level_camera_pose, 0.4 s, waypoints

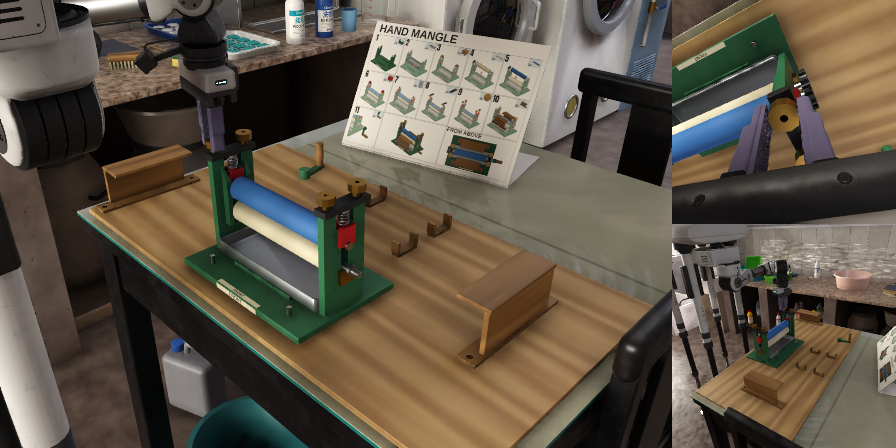R -194 389 959, 0 100 0, -53 0 85, 24. Base. Camera 609, 0 49 87, 100 0 0
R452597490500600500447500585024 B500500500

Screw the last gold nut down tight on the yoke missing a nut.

R452597490500600500445500584035
